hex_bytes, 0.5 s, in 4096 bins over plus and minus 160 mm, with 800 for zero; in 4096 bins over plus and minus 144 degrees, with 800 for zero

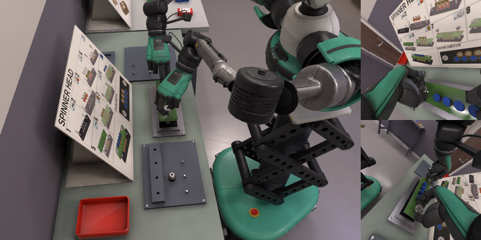R -46 717 859, 0 100 0, 12 0 -99, 18, tips 15 31 124, 24 64 125, 6 63 125, -10 43 56, -22 42 51. L -28 715 704, -2 100 -1, 66 2 75, 18, tips 15 -31 125, 24 -63 125, 6 -63 125, -10 -43 56, -22 -42 51. Base. Camera 808, 1 74 67, 100 -2 0

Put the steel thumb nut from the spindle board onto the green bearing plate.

7F67EF841800800800F80800800800800800800800800800800800800800800800810804837800800800F7F800800800800800800800800800800800800800800800800800800
